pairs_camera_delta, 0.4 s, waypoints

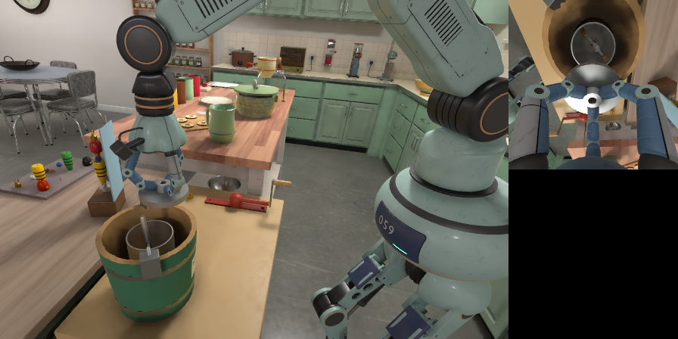R -172 37 510, -7 89 45, -69 -37 62, 19, tips 0 -18 132, 15 9 132, -14 8 132. Base. Camera 1189, 7 -89 -45

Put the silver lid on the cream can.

position x=-21 y=+24 z=-41 rotation rx=-0.5 ry=-0.4 rz=-0.3 grip=-15 thumb thumb_x=+0 thumb_y=+18 thumb_z=-13 index index_x=-23 index_y=-14 index_z=-22 middle middle_x=+22 middle_y=-15 middle_z=-22
